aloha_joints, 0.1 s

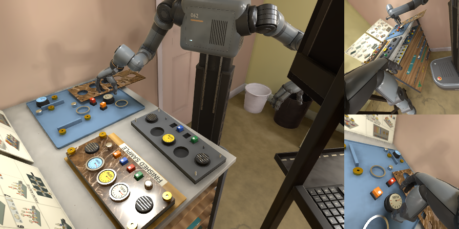R joints -11 33 -10 128 -8 -113 92, 394 -401 952, 0 0 -100, 15 -99 0, 63, tips 17 7 124, 27 86 125, 6 86 125, -13 40 67. L joints -56 34 50 143 100 -89 -65, 201 400 1002, 0 0 -100, -50 87 0, 96, tips 17 13 122, 29 -106 123, 6 -107 125, -18 -107 121. Torso joints 737. Base. Camera 1136 294 1533, -73 -33 -60, -43 90 1
[-0.986, 0.588, 0.878, 2.502, 1.748, -1.548, -1.138, 1.00, 0.017, 0.013, 0.122, 0.029, -0.106, 0.123, 0.006, -0.107, 0.125, -0.018, -0.107, 0.121, -0.190, 0.574, -0.169, 2.225, -0.131, -1.967, 1.605, 0.65, 0.017, 0.007, 0.124, 0.027, 0.086, 0.125, 0.006, 0.086, 0.125, -0.013, 0.040, 0.067, 0.737, 0.000, 0.000, 0.000]

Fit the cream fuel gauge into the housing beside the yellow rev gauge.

[-0.986, 0.588, 0.878, 2.503, 1.748, -1.548, -1.137, 1.00, 0.017, 0.013, 0.122, 0.029, -0.106, 0.123, 0.006, -0.107, 0.125, -0.018, -0.107, 0.121, -0.205, 0.569, -0.168, 2.203, -0.140, -1.939, 1.617, 0.66, 0.017, 0.007, 0.123, 0.027, 0.086, 0.125, 0.006, 0.087, 0.125, -0.013, 0.041, 0.066, 0.737, 0.000, 0.000, 0.000]
